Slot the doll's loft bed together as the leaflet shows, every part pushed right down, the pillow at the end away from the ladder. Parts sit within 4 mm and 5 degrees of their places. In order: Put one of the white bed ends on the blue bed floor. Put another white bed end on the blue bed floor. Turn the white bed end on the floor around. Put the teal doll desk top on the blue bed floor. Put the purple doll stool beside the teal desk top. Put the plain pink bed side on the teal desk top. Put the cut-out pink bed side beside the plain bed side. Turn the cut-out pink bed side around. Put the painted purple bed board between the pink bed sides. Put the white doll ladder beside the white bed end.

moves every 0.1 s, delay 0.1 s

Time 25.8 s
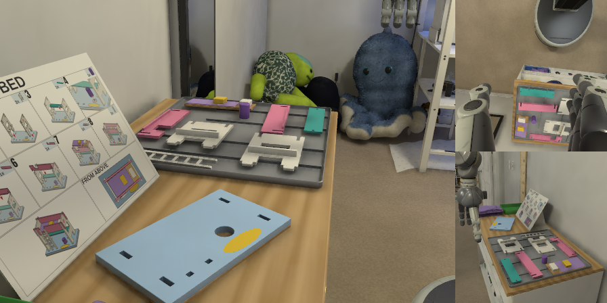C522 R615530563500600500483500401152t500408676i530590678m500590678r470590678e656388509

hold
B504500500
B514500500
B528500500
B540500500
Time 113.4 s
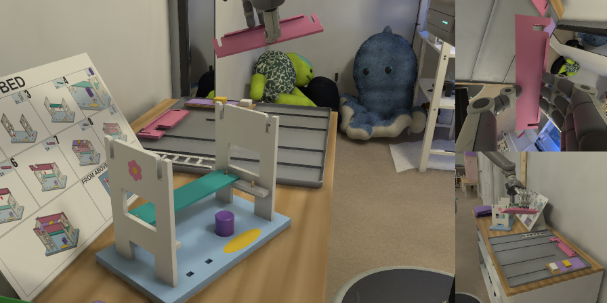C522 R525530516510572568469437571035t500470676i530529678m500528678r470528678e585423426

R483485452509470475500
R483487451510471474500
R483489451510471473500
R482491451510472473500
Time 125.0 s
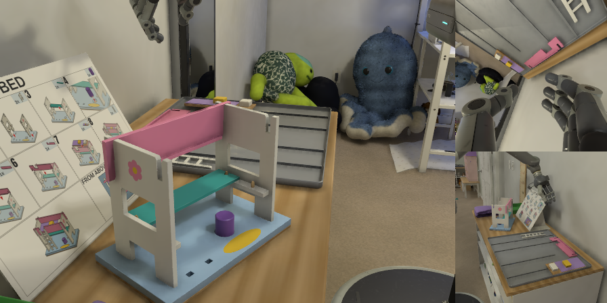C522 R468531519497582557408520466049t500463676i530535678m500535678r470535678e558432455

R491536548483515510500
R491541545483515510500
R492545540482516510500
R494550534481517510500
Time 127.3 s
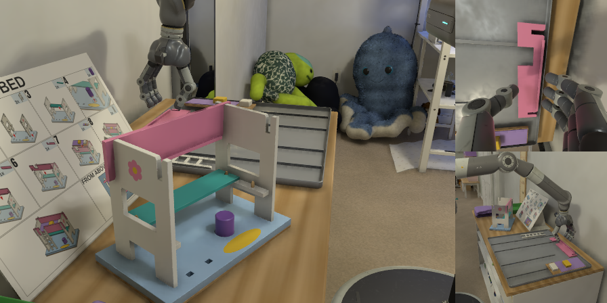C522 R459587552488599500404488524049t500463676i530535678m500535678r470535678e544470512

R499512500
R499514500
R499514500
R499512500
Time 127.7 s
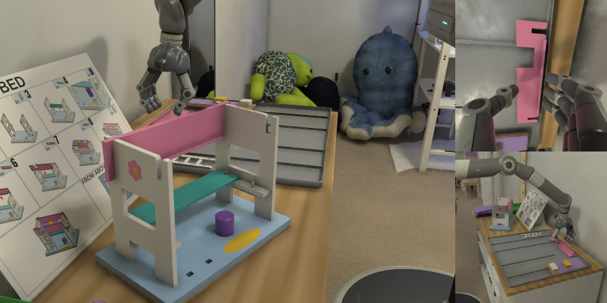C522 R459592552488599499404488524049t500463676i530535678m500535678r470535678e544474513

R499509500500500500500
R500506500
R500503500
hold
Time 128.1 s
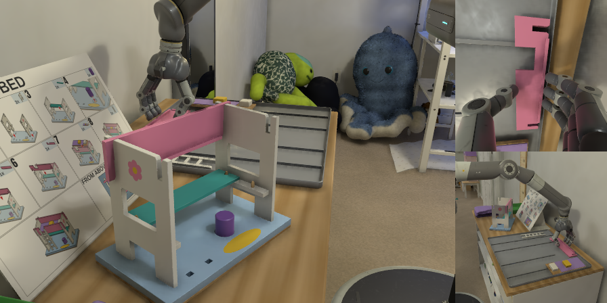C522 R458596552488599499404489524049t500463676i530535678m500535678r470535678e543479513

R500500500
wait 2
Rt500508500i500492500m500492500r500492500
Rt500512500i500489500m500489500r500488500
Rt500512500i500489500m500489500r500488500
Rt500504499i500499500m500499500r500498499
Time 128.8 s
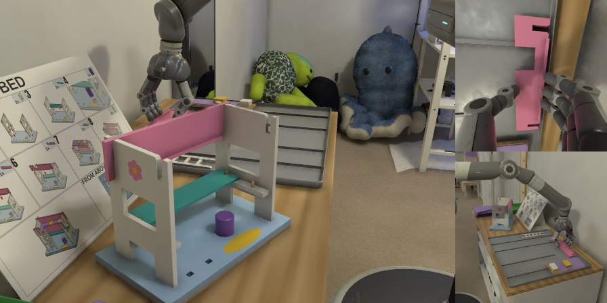C522 R458596552488599499404488524038t500468676i530530678m500530678r470530678e543479513

Rt500512496i500495498m500495498r500494498
Rt500521492i500491497m500490497r500489496
Rt500524490i500488496m500488496r500487496
Rt500524491
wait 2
R500500500
R500498500
R500494500
R500490500
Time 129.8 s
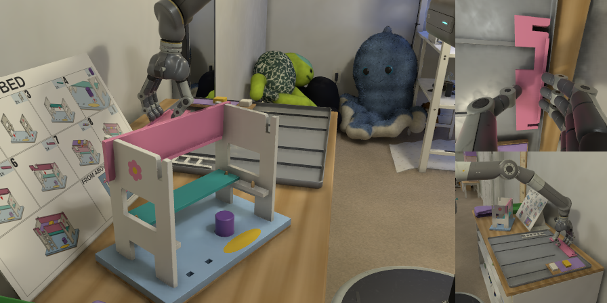C522 R458596552488599499404489524035t500470676i530528678m500528678r470528678e543478513

R500488500
R500486499501499499500
R501480494504496498500
R502472488508493498500
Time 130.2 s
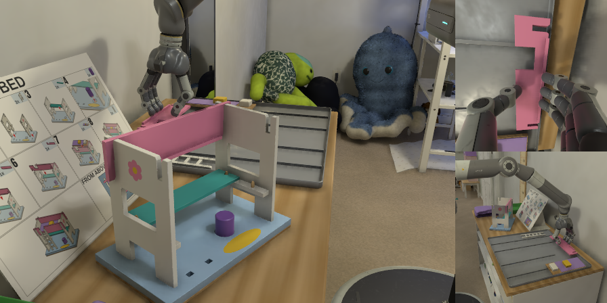C522 R459591552488599500403489524035t500470676i530528678m500528678r470528678e543474513

R503464480513489496500
R505458473517486493500e497461444
R506454465520483492500
R508453460522481490500
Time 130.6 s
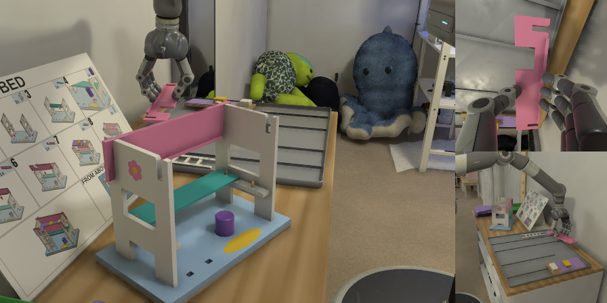C522 R460577544492598516401491506035t500470676i530528678m500528678r470528678e543458497

R509455456522481489500
R510458453520481489500
R511462450519481488500
R512465448519481488500
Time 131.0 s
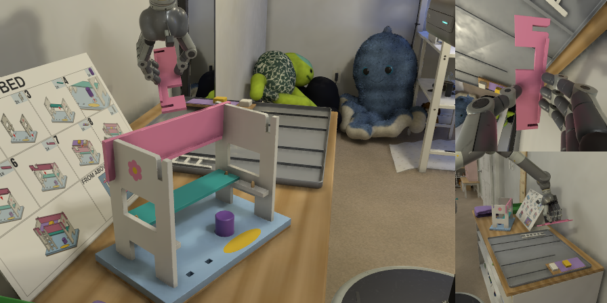C522 R465557526495590544403506477035t500470676i530528678m500528678r470528678e548444468

R512469446519481488500
R512472444518482487500
R513476442517482487500
R514479442516482487500
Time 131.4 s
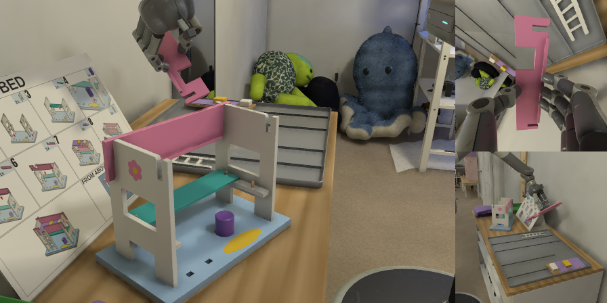C522 R470543504493576565416531455035t500470676i530528678m500528678r470528678e558439443

R514481441516482488500
R514484440516481488500
R515488439516481488500
R516491439516481489500
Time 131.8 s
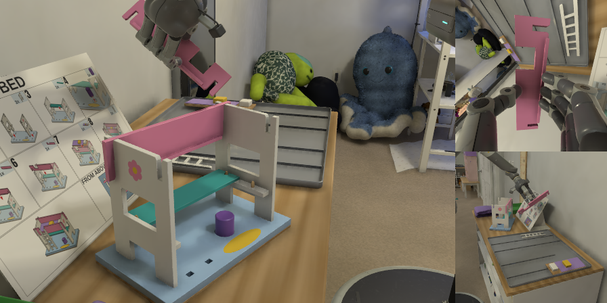C522 R477534478484561577439555444035t500470676i530528678m500528678r470528678e571439425

R515494439516481489500e532513462
R515496439516480489500
R516499439516480490500
R516502440517480491500
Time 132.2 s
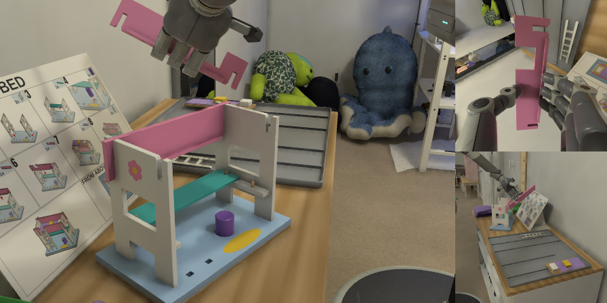C522 R484531452468546583467577445035t500470676i530528678m500528678r470528678e586443409

R516505441518479492500
R516508441519479492500
R516511443520479493500
R515514445519479494500
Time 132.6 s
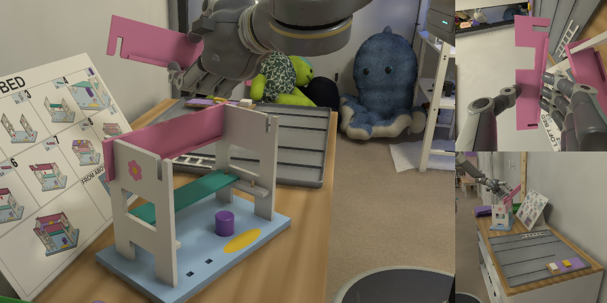C522 R491532425447529580493592462035t500470676i530528678m500528678r470528678e600451397

R513515454517482495500
R510515464514486496500
R506514477509490498500
R503513488505494499500
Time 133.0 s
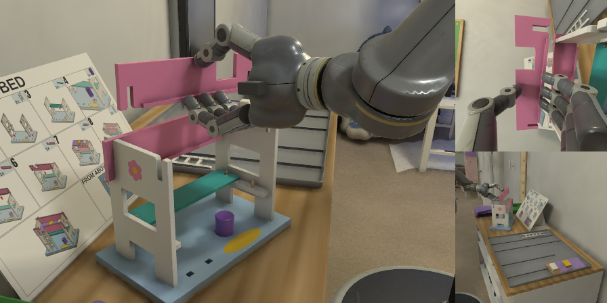C522 R497538404428514568508599487035t500470676i530528678m500528678r470528678e612462389

R501510496
R500508499
R500505500
R500503501
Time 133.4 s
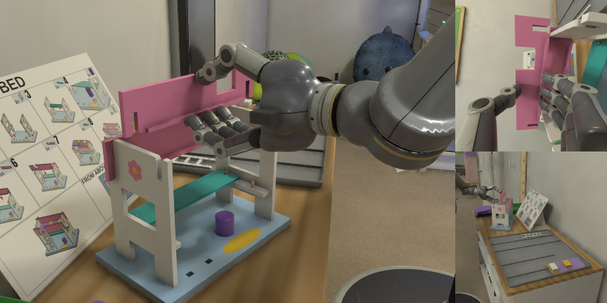C522 R498543401425512565509599492035t500470676i530528678m500528678r470528678e614467388

R500501501
hold
hold
R501501500
R501503500
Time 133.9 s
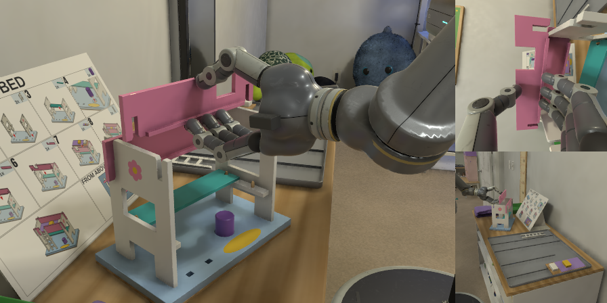C522 R498544401425512565509599492035t500470676i530528678m500528678r470528678e613467388

R501504500
R500504500
R500504500500499500500
R500504500
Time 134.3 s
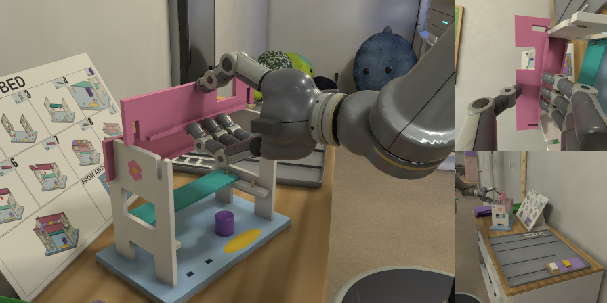C522 R498546401425512565509599492035t500470676i530528678m500528678r470528678e613468388

R501503501
R500503501
R500504500
R500504500
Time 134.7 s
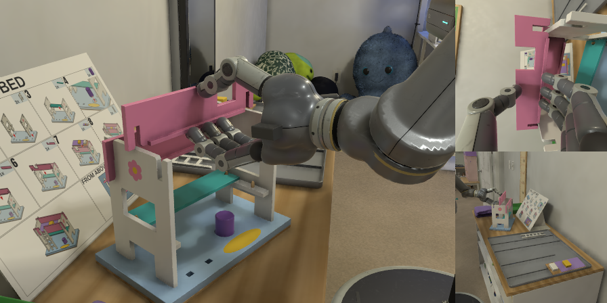C522 R498547401424512564509599492035t500470676i530528678m500528678r470528678e613469387

R500504500
R500504500
R500505500
R500505500
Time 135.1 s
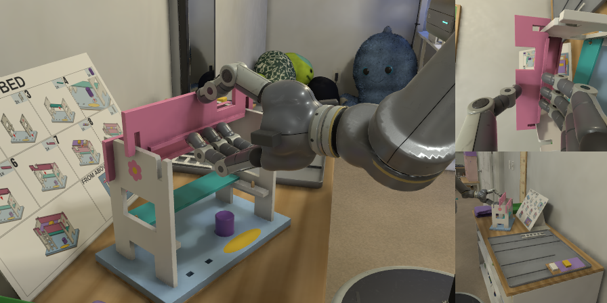C522 R498549401424512564509599492035t500470676i530528678m500528678r470528678e613471387

R500505500
R501504501
R501504501
R500504500
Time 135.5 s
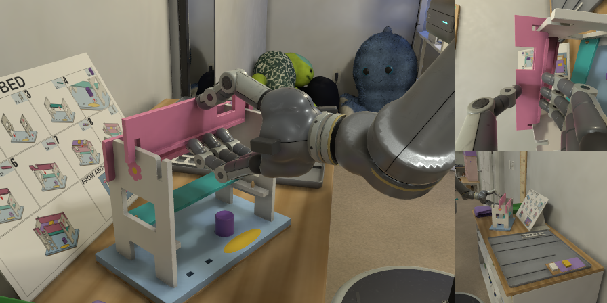C522 R498552401424512564509599492035t500470676i530528678m500528678r470528678e612473387

R500505500
R500505500
R500504500
R500502500
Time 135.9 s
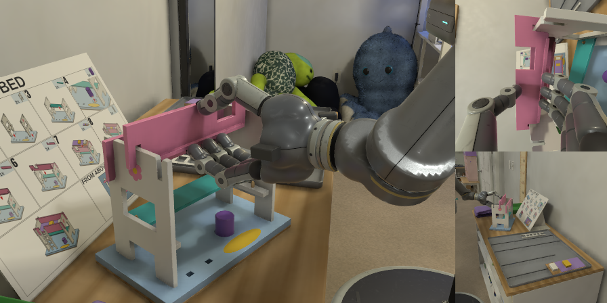C522 R498554401424512564509599492035t500470676i530528678m500528678r470528678e612475387

R500502500
hold
R500501500
hold
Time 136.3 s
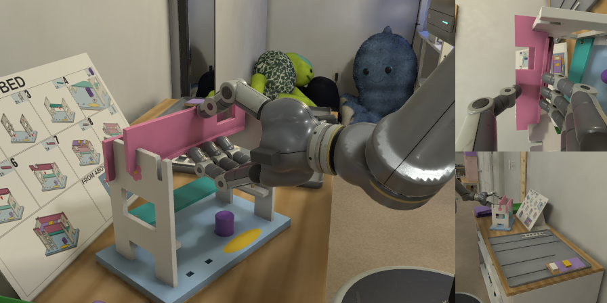C522 R498555401424512564509599492035t500470676i530528678m500528678r470528678e612475387

hold
Rt500522492i500490497m500489497r500488497
Rt500512495i500495498m500495498r500495498
Rt500499499i500503500m500503500r500503500
Rt500494500i500506500m500506500r500506500
Rt500493500i500507500m500507500r500507500
Ri500505500m500505500r500505500
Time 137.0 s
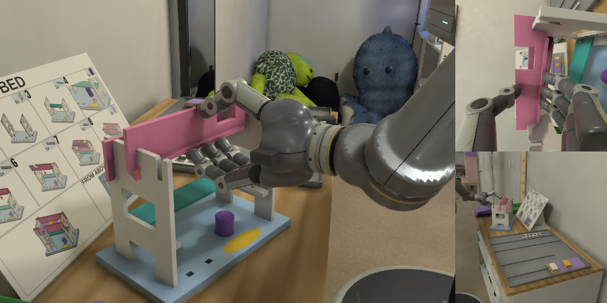C522 R498555400424512564509599492040t500468675i530531678m500531678r470531678e612476387

Ri500502500m500502500r500502500
Rt500499500
R502499499
R506499496
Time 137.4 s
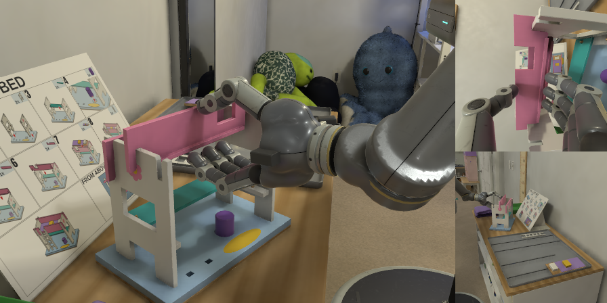C522 R498555400424512564509599492048t500463676i530535678m500535678r470534678e612476387

R509499493
R509499493
R506499495
R502499498
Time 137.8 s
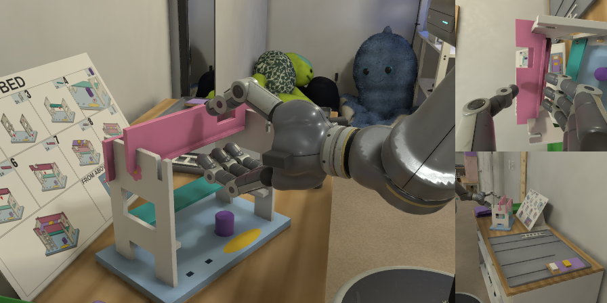C522 R501555398424512564509599492048t500463676i530535678m500535678r470534678e614475386

hold
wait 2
R501499500t500507500i500493500m500493500r500492500
R502498499t500511500i500489500m500488500r500488500
R503496498t500511500i500489500
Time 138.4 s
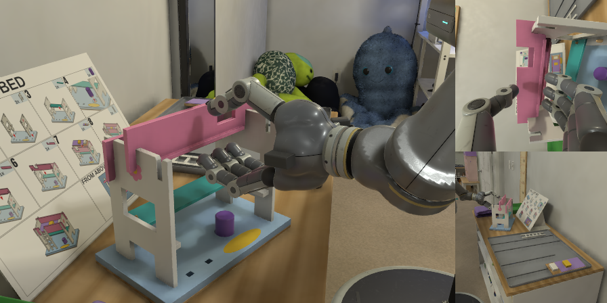C522 R502554397424512564509599492046t500464676i530534678m500534678r470533678e614475386

R504495497t500506499i500498500m500498500r500497500
R505494495t500502500i500498500m500498500r500498500
R505493495500501499500t500504499i500498499m500497499r500497499
R504491496499502497500t500511497i500493498m500492498r500493498
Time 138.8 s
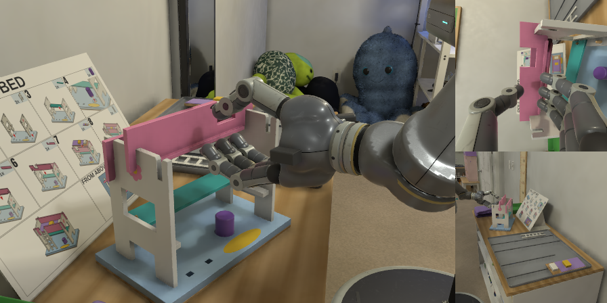C522 R503552396424512564509599492028t500474675i530526678m500525678r470524678e616473386

R502489497497504494500t500501500i500499500m500499500r500499500
R500487500495507490500t500506499i500497500m500497500r500497500
R497485501493508487500t500496502i500501501m500502501r500503501
R495483503490509483500
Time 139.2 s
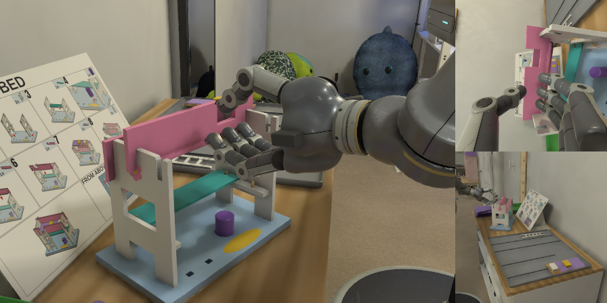C522 R505548395430521568518598488019t500479674i530522677m500521677r470521677e613466388

R493482504488510480500i500501501
R491481505486509478500
R491482506483507477500
R491482508481506477500
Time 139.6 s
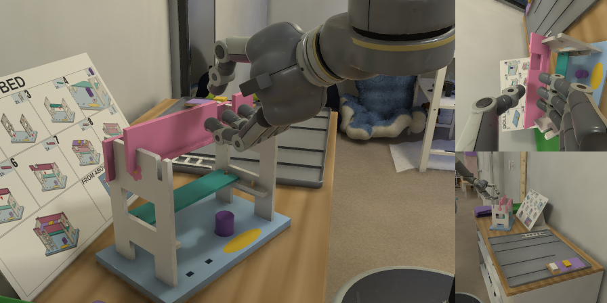C522 R502541396450550570542585469022t500476676i530522678m500522678r470523678e600449398

R489483509479505478500
R488485509478503479500
R488488510477501481500
R487491511475499483500
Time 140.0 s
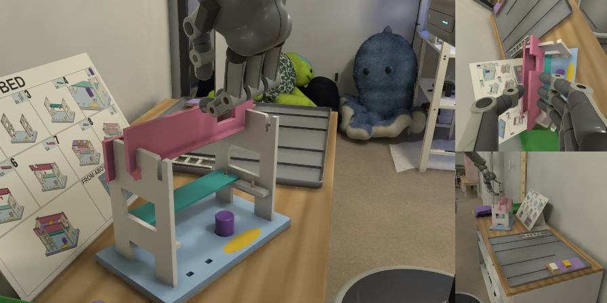C522 R499535399476581553563555445023t500476676i530522678m500522678r470523678e585434415

R487496512475498485500
R488502512476498488500
R490509509477497491500e481492539
R493514507480497493500e484497531
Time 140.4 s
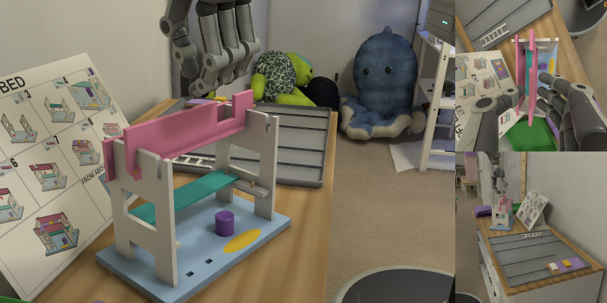C522 R494533403496598521573517434023t500476676i530522678m500522678r470523678e574426435

R496518506485498495500e485501525
R497521503490499497500
R499523502494500499500
R501521501
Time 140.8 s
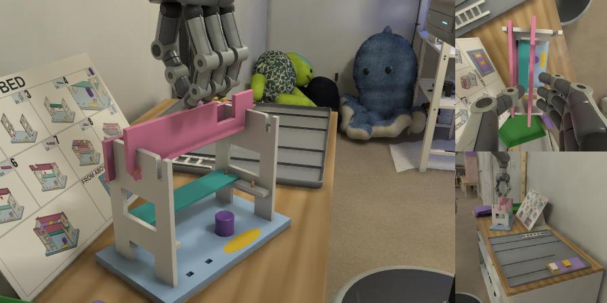C522 R491540404504600499576496435023t500476676i530522678m500522678r470523678e567427445

R501517500
R500513500
R500509501
R500504501
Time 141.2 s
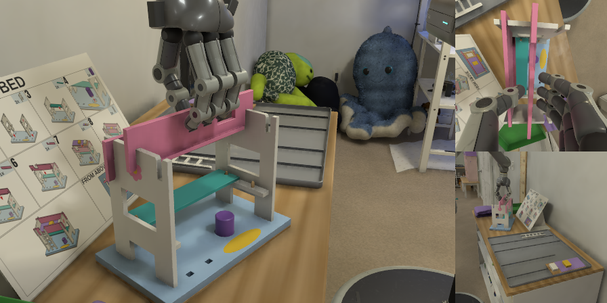C522 R491548404504600497576495435023t500476676i530522678m500522678r470523678e564429445

hold
hold
Rt500505500i500495500m500496500r500496500
hold
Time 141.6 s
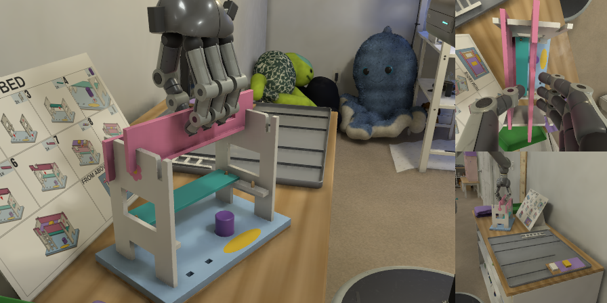C522 R491549404504600497576495435023t500476676i530522678m500522678r470523678e564430445

Ri500495500m500496500r500495500
Rt500505500i500495500m500496500r500495500
Rt500505500i500495500m500496500r500495500
Ri500495500m500496500r500495500
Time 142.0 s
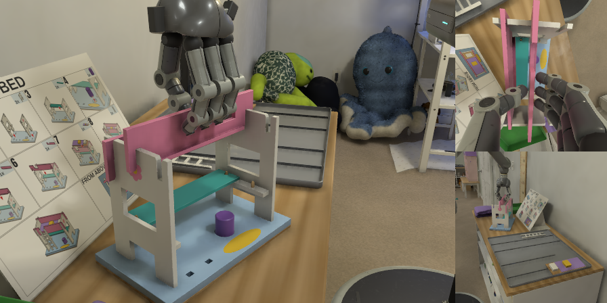C522 R491549404504600497576495435013t500481676i530516678m500517678r470517678e564430445

Rt500505500i500495500m500496500r500495500
Rt500505500i500495500m500496500r500495500
Rt500499500i500499500m500496500r500500499
Rt500501499i500498499m500500499r500499499
Rt500506497i500496498m500498499r500497499
